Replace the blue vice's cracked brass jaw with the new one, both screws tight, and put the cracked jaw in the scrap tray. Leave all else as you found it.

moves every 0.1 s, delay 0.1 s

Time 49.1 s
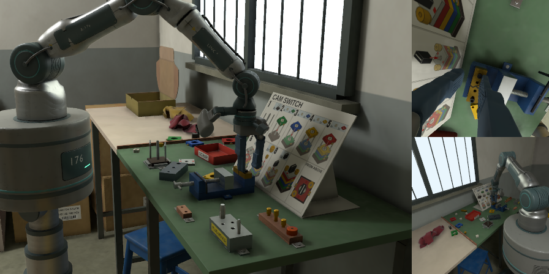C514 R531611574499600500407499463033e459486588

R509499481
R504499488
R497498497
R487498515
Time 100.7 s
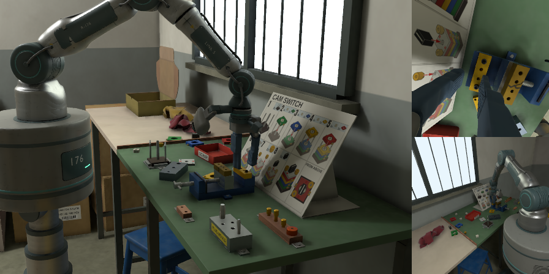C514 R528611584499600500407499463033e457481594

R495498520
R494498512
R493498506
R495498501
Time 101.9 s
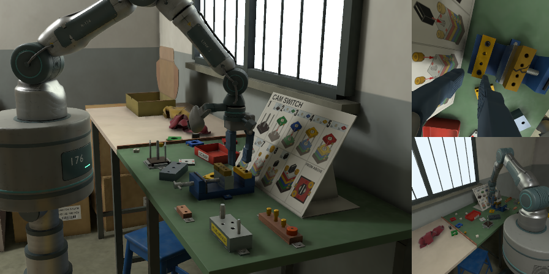C514 R524611589500600500407500463033e456479596

hold
R499492499
R499485499
R498475499
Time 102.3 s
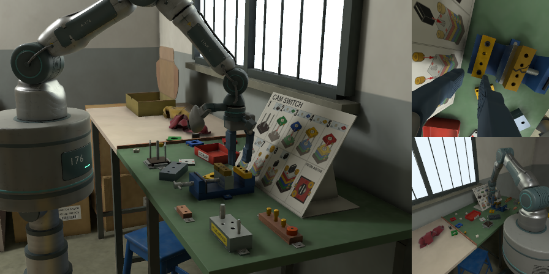C514 R525609589500600500407500463033e455477596

R496470497
R492474490
R486485481
R477494469
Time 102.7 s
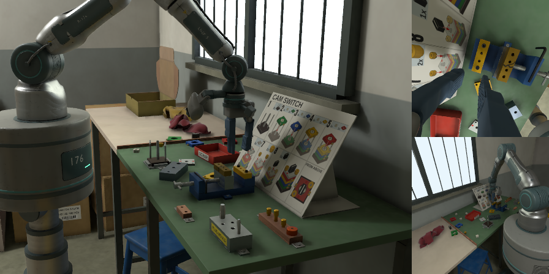C514 R523599586500600500407500463033e450471595

R472497461
R468499457
R468499456500499500497
R468499456
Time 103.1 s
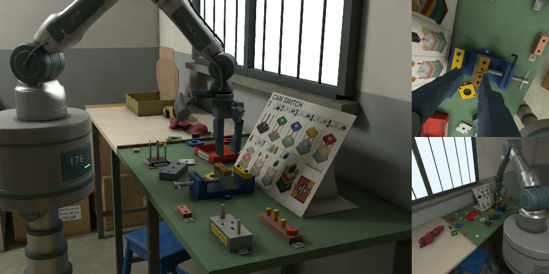C514 R512599570500600501407501463033e444466585

R469500458
R474508467
R482516477
R491518488
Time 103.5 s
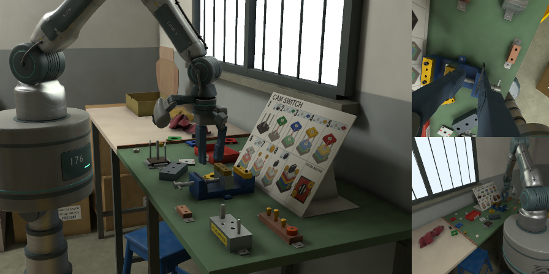C514 R500601554501600501407501462030e441465577

R496515496
R498507500
hold
hold
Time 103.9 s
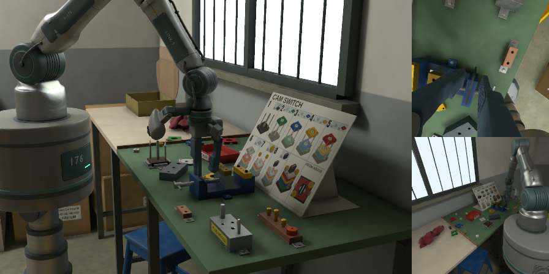C514 R499606552500600500407500462030e442468575

hold
hold
hold
hold
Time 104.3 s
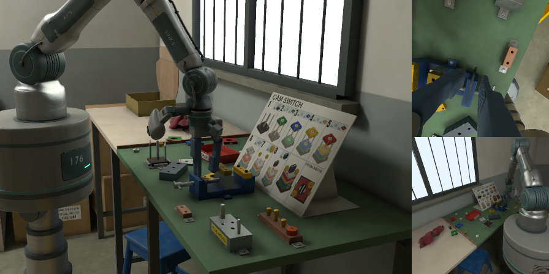C514 R499606552500600500407500462030e442468575

R500499501
hold
hold
hold
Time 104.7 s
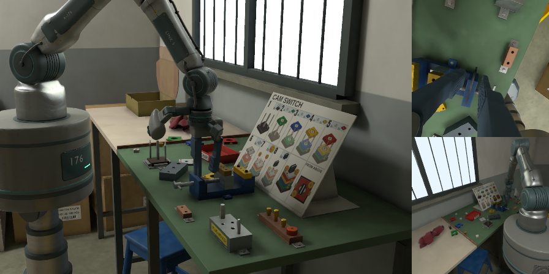C514 R499606552500600500407500462030e442468575

R502505499500500500495
R504512498500500500492
R504520498
R502522499499500500492
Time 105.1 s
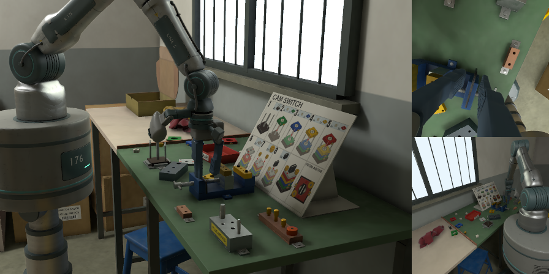C514 R501610551500600500407500462022e445472574

R503516501
R505507503
R504500503
hold
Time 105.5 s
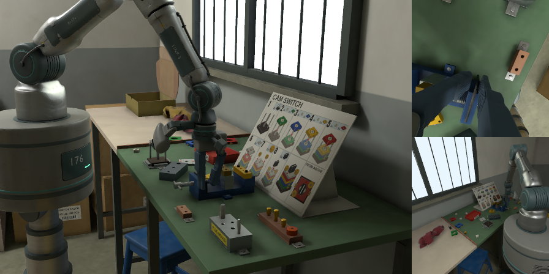C514 R502616552500600500407500462018e448475574

hold
R499499500500500500482
hold
hold
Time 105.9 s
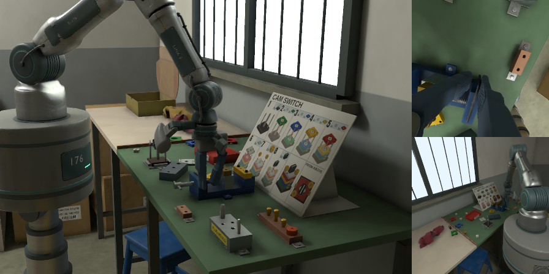C514 R503616552500600499407500462005e448475574

hold
hold
hold
hold
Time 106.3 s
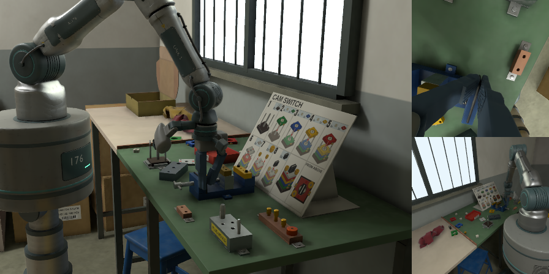C514 R502616552500600499407499462004e448475574

hold
R499494500
R499487500
R499474500
R500465501
R503461504
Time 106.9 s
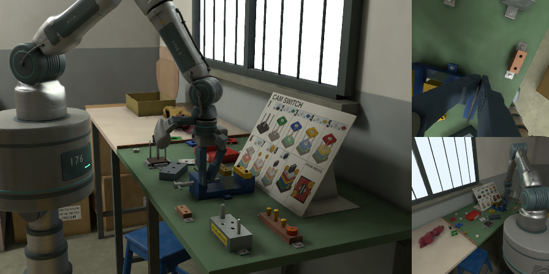C514 R503607552500600499407500462004e444470576

R509464509
R519475517500499501500
R527486524500499502500
R534495530499500502500
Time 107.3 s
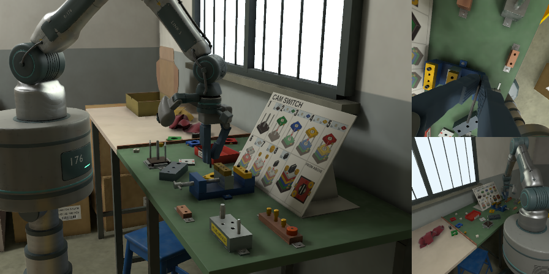C514 R508597557499600499408499462004e444467581

R537498532499500502500
R537499533
R535500531500499501500
R528506525500499501500
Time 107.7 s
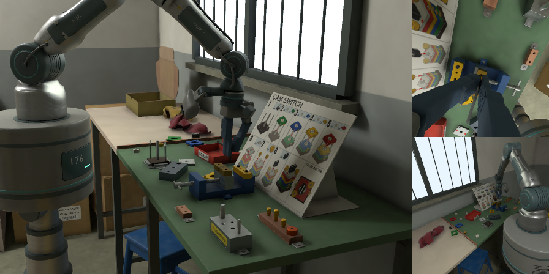C514 R523596570495600498408495462004e452475589

R520512517
R510514508
R503511503500500499500
R499506500
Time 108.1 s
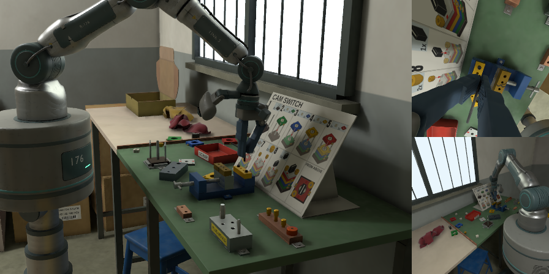C514 R531601577494600498408494461004e457482591

hold
hold
R499499500
R499499499
R500502496500501500500
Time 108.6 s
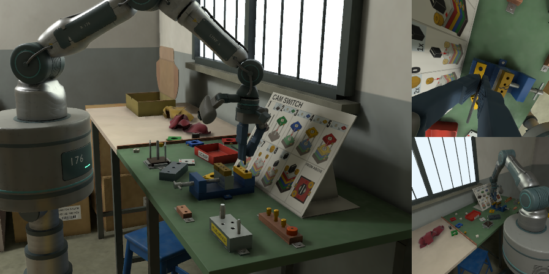C514 R531603577495600497408494461004e457482591

R502505492500502500500
R502507492500502499500
R501506495
R499505498
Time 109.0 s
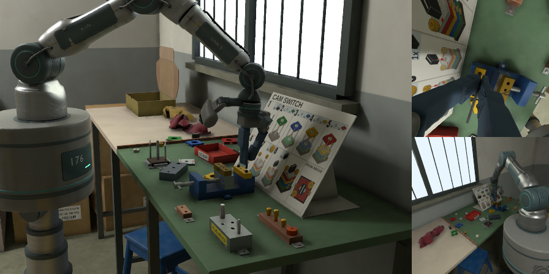C514 R532606574495600498407495463004e459484590

R498504500500501500500
R499502500500507500500
R500500500500513500500
R500498500500520500500
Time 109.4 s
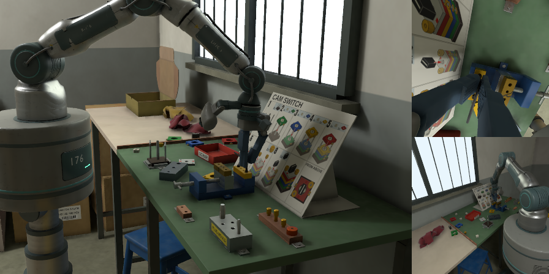C514 R532607574494600498404494472004e459486589

R500498500500524499500
R500498500500526499500
R500498500500527499500
R500498500500527500500
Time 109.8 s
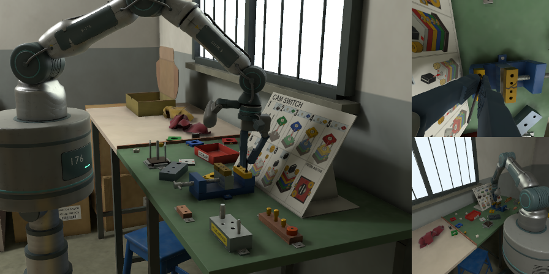C514 R533607575495600500400495508004e459486589

R501498500500527500500
R501498500500528500500
R501498500500527499500
R501498500500523499500
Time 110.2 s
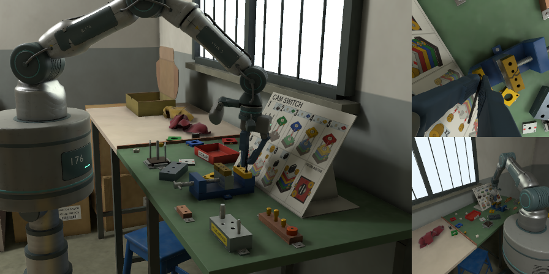C514 R533607575495600502410495544004e459487588

R500498499500519500500
R500498499500512500500
hold
hold
